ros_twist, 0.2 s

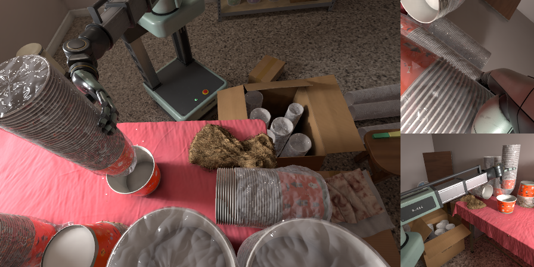R 652 -615 1099, 56 -83 2, 83 56 0, 96, tips 16 -14 121, 22 116 117, 5 117 120, -12 116 116. Camera 1032 -534 1450, -43 23 -87, 66 74 -13

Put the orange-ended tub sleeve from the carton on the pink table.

twist: {linear: {x: 0.001, y: 0.002, z: 0.001}, angular: {x: -0.03, y: 0.00, z: 0.00}}
gripper: {position: 0.096}
thumb: {thumb_x: 0.000, thumb_y: 0.000, thumb_z: 0.000}
index: {index_x: 0.000, index_y: 0.000, index_z: 0.000}
middle: {middle_x: 0.000, middle_y: 0.000, middle_z: 0.000}
ring: {ring_x: 0.000, ring_y: 0.000, ring_z: 0.000}
